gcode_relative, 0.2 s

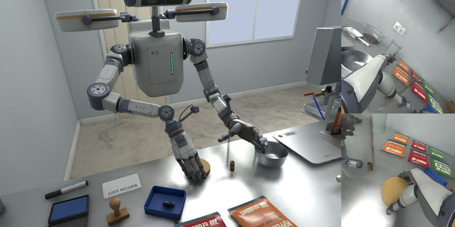R 504 -1 24, 1 32 -95, 100 -5 -1, 96, tips 15 -11 124, 21 103 125, 4 103 125, -12 102 122, -27 89 109. L 546 147 111, 69 -71 -16, -73 -68 -11, 96, tips 15 25 116, 21 -118 117, 4 -119 117, -12 -119 114, -28 -116 93. Camera 1068 -239 526, -88 24 -42, 29 96 -6

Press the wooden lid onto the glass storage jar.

T1 M100 (thumb) 0.2 -3.9 -0.5
T1 M100 (index) 0.0 2.9 0.0
T1 M100 (ring) 0.0 -3.1 -0.1
T1 M100 (little) 0.6 -1.3 0.1
